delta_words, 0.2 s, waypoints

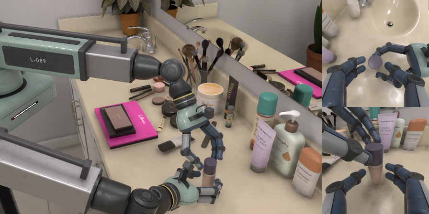R 120 614 611, 64 36 68, 72 0 -69, 43, tips 0 -30 145, 12 30 146, -12 30 146. L 123 558 629, 37 80 -48, -79 0 -61, 42, tips 0 30 145, 12 -30 146, -12 -30 146. Camera 668, 0 53 85, 100 0 0

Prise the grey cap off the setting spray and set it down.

R right 6 down 8 away 6 tipaway 0 open 3t500498501i500501501m500501501 L right 4 down 8 near 6 tipaway 0 open 3t500502501i500499501m500499501
